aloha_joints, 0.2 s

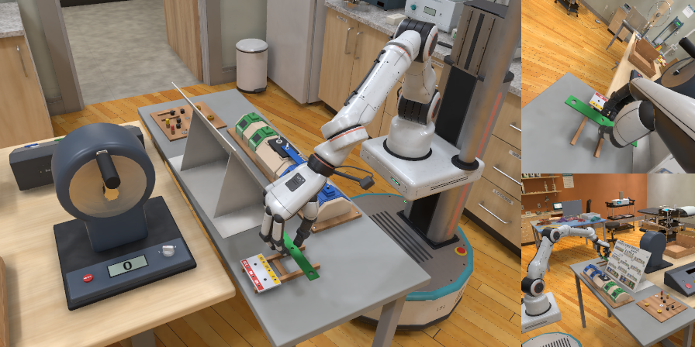R joints -32 32 76 -38 48 32, 724 358 75, -1 0 -100, 100 4 -1, 19, tips 21 45 176, 34 86 178, 9 86 178, -14 60 79, -31 59 72. Torso joints 321. Base. Camera 1107 1013 825, -34 -73 -59, -91 41 2
[-0.553, 0.566, 1.321, -0.672, 0.846, 0.551, 0.14, 0.021, 0.045, 0.176, 0.034, 0.086, 0.178, 0.009, 0.086, 0.178, -0.014, 0.060, 0.079, -0.031, 0.059, 0.072, 0.321, 0.000, 0.000, 0.000]

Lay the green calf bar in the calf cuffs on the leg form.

[-0.558, 0.448, 1.428, -0.672, 0.863, 0.543, 0.03, 0.022, 0.059, 0.172, 0.033, 0.079, 0.176, 0.009, 0.079, 0.176, -0.014, 0.061, 0.079, -0.030, 0.059, 0.072, 0.321, 0.000, 0.000, 0.000]
